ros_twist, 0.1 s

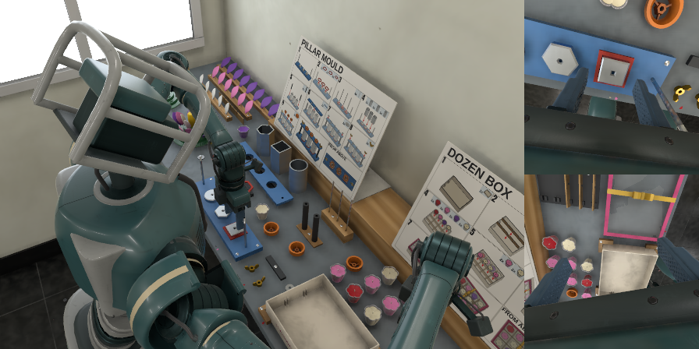R 395 -387 232, 0 0 -100, -94 -34 0, 110. L 300 162 67, 0 0 -100, 2 -100 0, 58. Base. Camera -45 -651 992, 35 66 -66, 88 -48 -1

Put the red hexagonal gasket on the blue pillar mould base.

right_twist: {linear: {x: 0.000, y: 0.000, z: 0.000}, angular: {x: 0.00, y: 0.00, z: 0.00}}
right_gripper: {position: 0.110}
left_twist: {linear: {x: 0.082, y: 0.132, z: 0.013}, angular: {x: 0.00, y: -0.01, z: 0.43}}
left_gripper: {position: 0.064}
cmd_vel: {linear: {x: 0.000, y: 0.000}, angular: {z: 0.00}}
